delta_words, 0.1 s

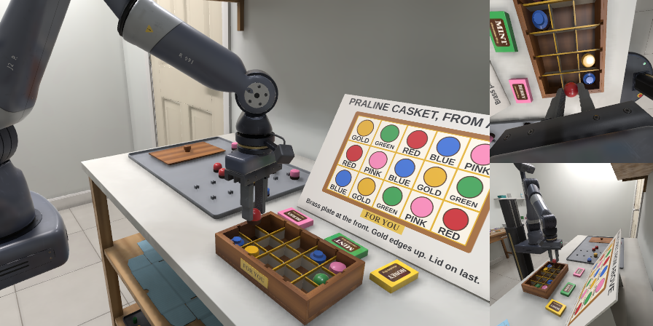R 19 308 588, 0 100 0, -65 0 -76, 27. Base. Camera 393, 0 34 94, 100 -1 0

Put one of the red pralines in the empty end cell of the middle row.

R right 1 down 4 near 2 tipaway 0 close 4 B500500500
